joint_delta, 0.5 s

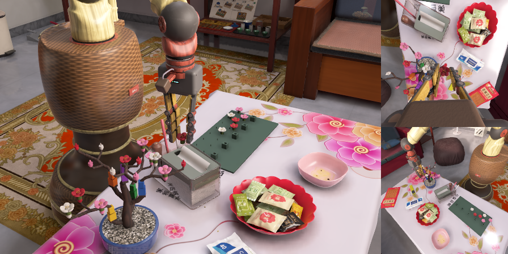R joints 33 40 20 62 1 58 -129, 648 -392 336, -1 2 -100, 100 10 0, 27. Torso joints 68. Base. Camera 1082 -1112 855, -42 75 -51, 87 49 -1

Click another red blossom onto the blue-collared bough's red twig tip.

R503510499491498498498496 B500500500
